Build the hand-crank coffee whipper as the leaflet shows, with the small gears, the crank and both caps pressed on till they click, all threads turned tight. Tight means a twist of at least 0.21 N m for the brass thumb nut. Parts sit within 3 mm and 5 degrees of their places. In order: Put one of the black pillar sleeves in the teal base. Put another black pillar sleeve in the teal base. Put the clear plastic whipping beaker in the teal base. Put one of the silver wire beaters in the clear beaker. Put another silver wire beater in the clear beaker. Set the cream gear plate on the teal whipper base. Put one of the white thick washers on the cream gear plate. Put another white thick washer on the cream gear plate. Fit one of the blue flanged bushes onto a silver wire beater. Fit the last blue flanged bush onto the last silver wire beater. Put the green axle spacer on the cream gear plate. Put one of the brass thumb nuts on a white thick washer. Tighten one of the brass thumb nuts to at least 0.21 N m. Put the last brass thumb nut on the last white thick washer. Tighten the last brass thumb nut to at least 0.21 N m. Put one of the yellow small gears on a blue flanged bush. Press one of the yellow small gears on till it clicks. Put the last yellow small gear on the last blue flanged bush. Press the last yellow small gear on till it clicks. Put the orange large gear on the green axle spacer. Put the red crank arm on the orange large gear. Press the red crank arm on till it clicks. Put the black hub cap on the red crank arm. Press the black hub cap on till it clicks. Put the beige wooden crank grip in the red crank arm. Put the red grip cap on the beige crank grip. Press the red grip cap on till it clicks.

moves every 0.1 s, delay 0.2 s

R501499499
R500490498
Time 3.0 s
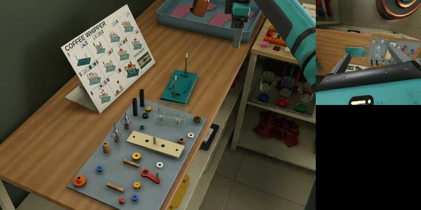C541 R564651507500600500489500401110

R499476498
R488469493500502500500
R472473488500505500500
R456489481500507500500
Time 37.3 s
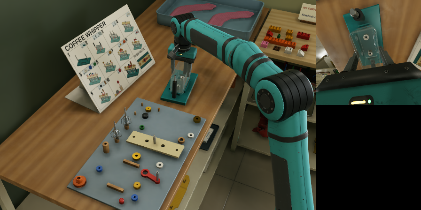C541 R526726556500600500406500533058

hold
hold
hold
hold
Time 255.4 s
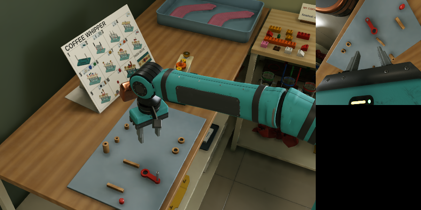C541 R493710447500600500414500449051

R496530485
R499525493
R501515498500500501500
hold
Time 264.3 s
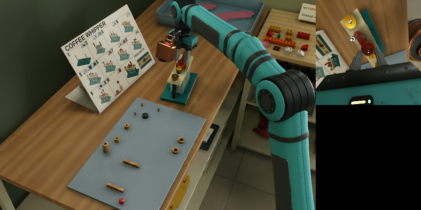C541 R526709556500600500581500441037

hold
hold
R501499499500500500481
hold
hold
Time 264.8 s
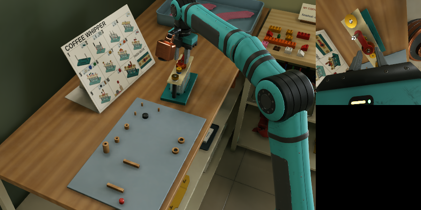C541 R526708556500600500581500441037

R501498499
R501500499
R501503499
R501507499
R501510499
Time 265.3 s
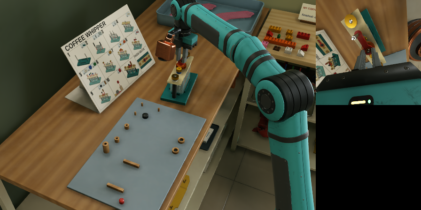C541 R526708556500600500581499441018

R501514499
R501517499
R501518499
hold
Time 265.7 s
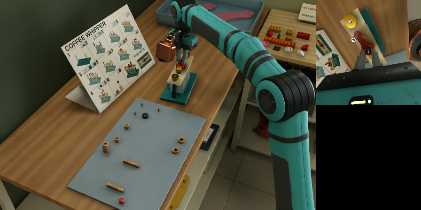C541 R526709556500600500581500441018

R501515500
R501510500
R501505500
R501502499
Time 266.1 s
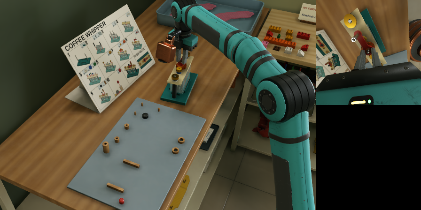C541 R526709556500600501581500441018

R501500499
hold
R501500499
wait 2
R500486498501500500518
R498473495501501500500
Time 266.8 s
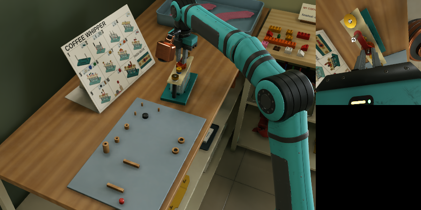C541 R526709556500600499581499441018

R489467483501503500500
R480474470500506500500
R470493459500508500500
R466509454500509500500
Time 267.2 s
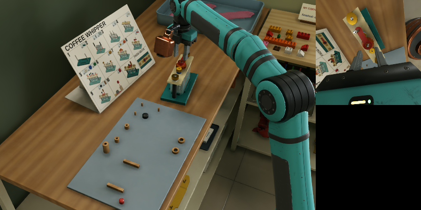C541 R524702553500600500580500440036

R465520452500509501500
R465523452500509501500
R465522452500509501500
R465522452500510500500
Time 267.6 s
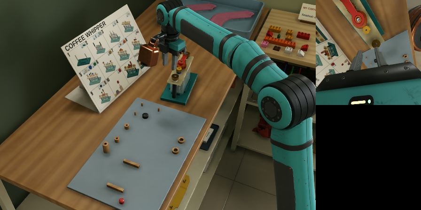C541 R511705538501600500573500431036

R465522452500510501500
R466524452499509501500
R469526457499509501500
R474529464500508500500
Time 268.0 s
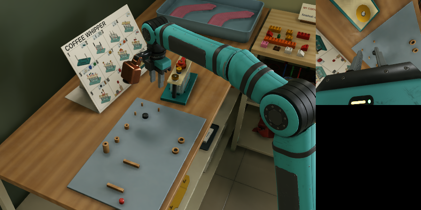C541 R499714521500600500564500423036

R482533475
R488534483500502501500
R495531491
R498524495
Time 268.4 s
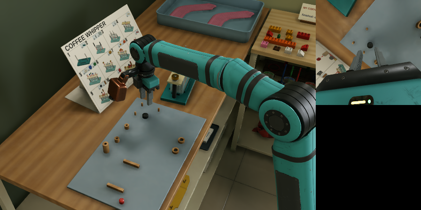C541 R490725510501600500557500418036

R500514497
R500505499500500500500
hold
hold
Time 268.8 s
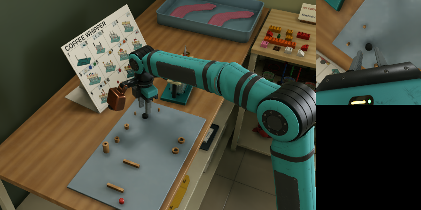C541 R488733508500600500557500418036

hold
R501508499
R501518499
R501524499
R501521499
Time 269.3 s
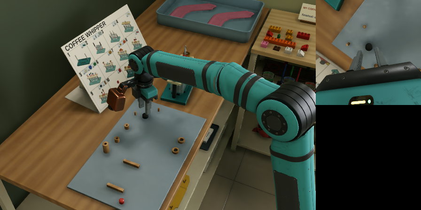C541 R488734508500600500557500418036

R501512499
hold
hold
hold
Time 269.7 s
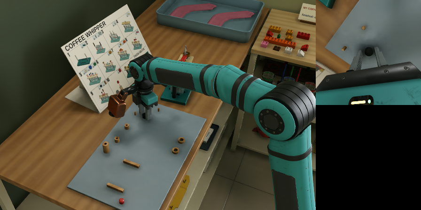C541 R489742508500600500557500418036

R500498499500500500464
hold
hold
hold
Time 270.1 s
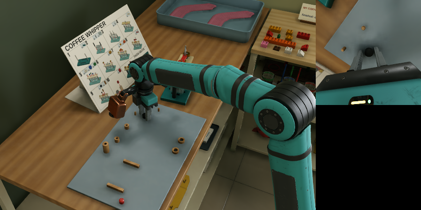C541 R488742508500600500557500418024

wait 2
R502484500
R503468501
R506455505
R509453509500501500500
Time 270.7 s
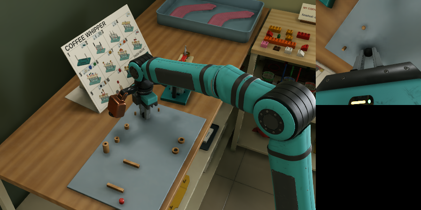C541 R488740509500600500557500418023

R510464511500508500500
R509475510500516500500
R507485509500522500500
R507487508500523500500
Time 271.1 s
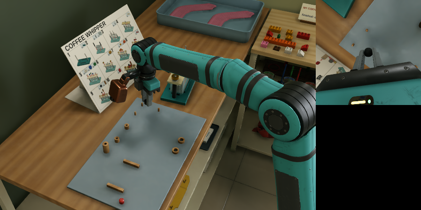C541 R491725512500600500553500415023

R508488509500523500500
R510487510501523500500
R511487512501523500500
R512487514501523500500
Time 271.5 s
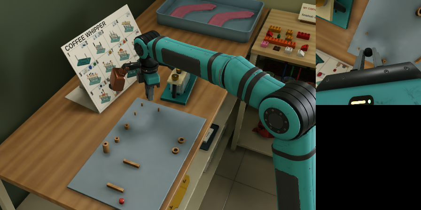C541 R494721515500600499527499404023

R513487515500523500500
R513487515500523500500
R513487514500523500500
R513487514501523500500
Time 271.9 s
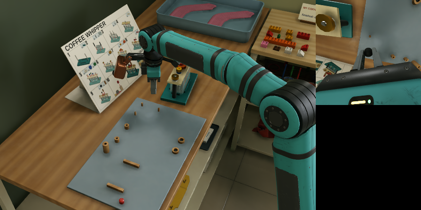C541 R497717520500600500499500400023

R512486514501523500500
R512486515500523500500
R513487515500523500500
R513487515500522500500
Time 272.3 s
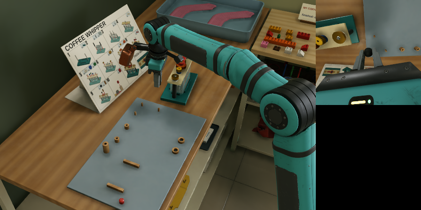C541 R502713525500600500471500404023

R513487514501522500500
R513487514500523500500
R513487515500523500500
R512487515500523500500
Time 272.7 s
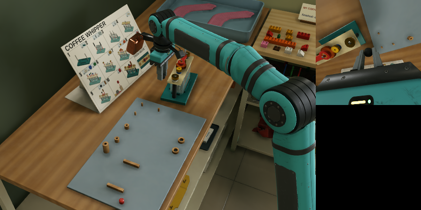C541 R506709531500600500446500416023

R512487515501523500500
R513486514501523500500
R513487514500523500500
R512486514500523500500
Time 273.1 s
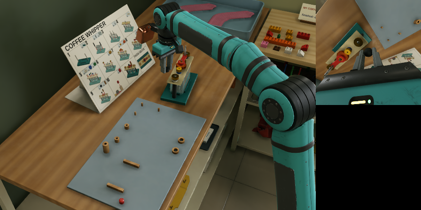C541 R510705536500600500424500435023

R512487514500523499500
R513487514500523499500
R513488514500522500500
R513487515500522500500
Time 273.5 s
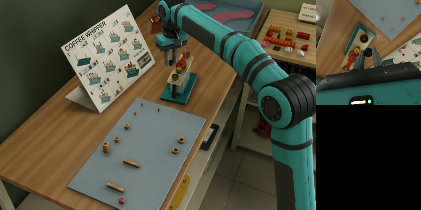C541 R514701542500600500409500459023

R513487514500523500500
R513487514500523500500
R511490512501523500500
R510491511501523500500
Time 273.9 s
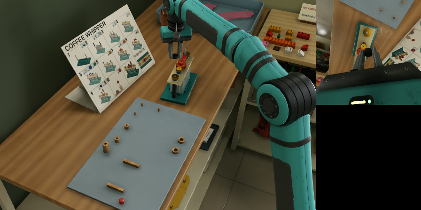C541 R519697547500600500401500486023

R509494509500523500500
R508496508500522500500
R508499509500520500500
R509502510500517500500
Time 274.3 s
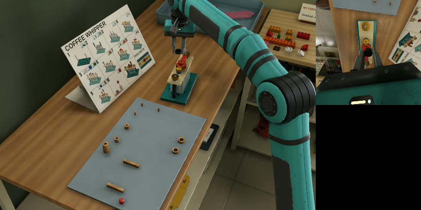C541 R522694551500600500401500514023

R510510510500511500500
R509519509
R506524506
R504522503
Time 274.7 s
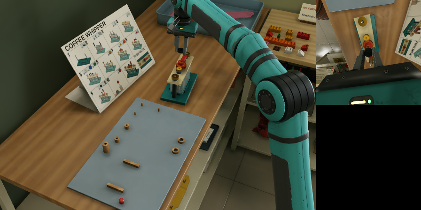C541 R525697555500600500405500532023

R502514500
hold
hold
hold
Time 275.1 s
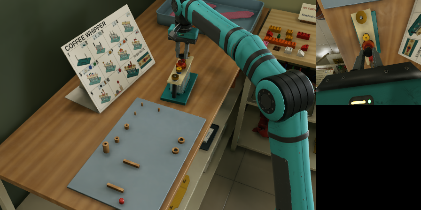C541 R526704556500600500405500533023

R501502499
R501505499
R501508499
R500508499
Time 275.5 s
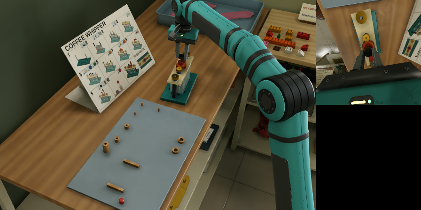C541 R526705556500600500405500532023

R500507499
R501506499
hold
R501501499
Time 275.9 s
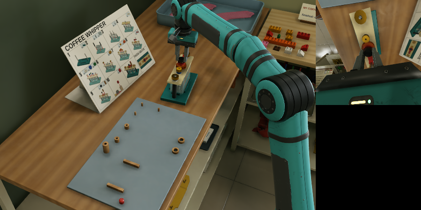C541 R526708556500600500405500532023

hold
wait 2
R501499499500501500510
R501499499500501500508
hold
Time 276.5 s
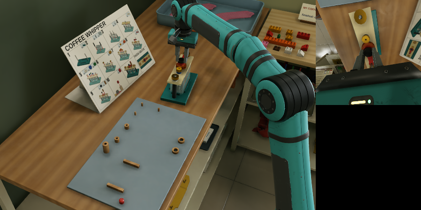C541 R526709556500600500405500532023

hold
hold
R501493499
R501488499
R501486499
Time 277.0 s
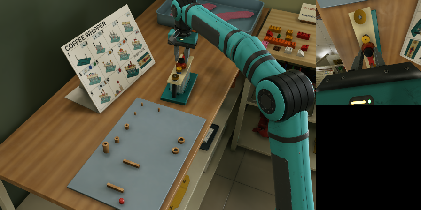C541 R526709556500600500406500533031

R501487499
R501491499
hold
hold
